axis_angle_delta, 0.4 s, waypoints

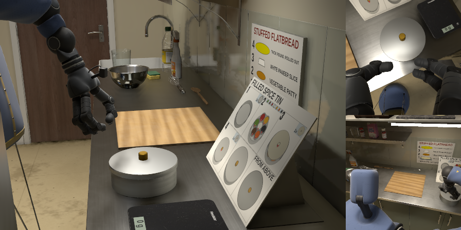R 636 -285 163, 42 -4 -91, -20 -98 -5, 45, tips 0 -35 158, 15 33 160, -15 33 160. Base. Camera 982 -1384 560, -13 94 -30, 99 13 -1

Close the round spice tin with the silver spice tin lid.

position: -0.2 0.0 0.0; rotation: 0.51 0.83 -0.21 0.2; gripper: 4.5; thumb: 0.0 0.0 0.1; index: 0.0 0.1 0.1; middle: 0.0 0.0 0.0
base: 0.0 0.0 0.0
